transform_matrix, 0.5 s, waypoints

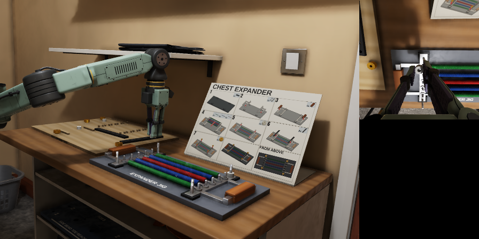R 598 -449 102, 0 0 -100, -1 -100 0, 18. Base. Camera -180 -1231 354, 75 64 -19, 66 -75 5
matrix: 1.000 -0.007 0.000 0.598 -0.007 -1.000 0.004 -0.449 0.000 -0.004 -1.000 0.102; gripper: 0.018
base: 0.000 0.000 0.000

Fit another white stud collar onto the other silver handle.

matrix: 1.000 -0.007 0.005 0.607 -0.007 -1.000 -0.004 -0.461 0.005 0.004 -1.000 0.094; gripper: 0.009
